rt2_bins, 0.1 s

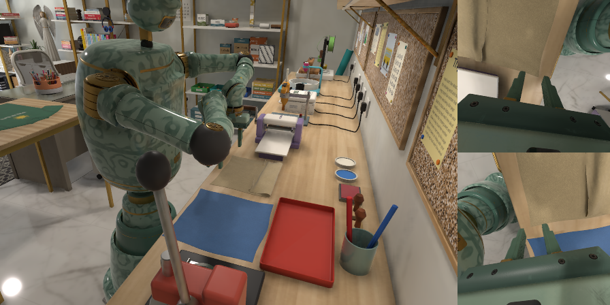R 304 -40 923, 3 0 -100, 99 -11 3, 32. L 336 155 922, 4 -1 -100, -99 12 -4, 33. Base. Camera 523 -892 1393, -18 88 -44, 98 21 2

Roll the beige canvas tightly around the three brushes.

0 127 128 128 128 128 128 180 127 128 128 128 128 128 178 128 128 128
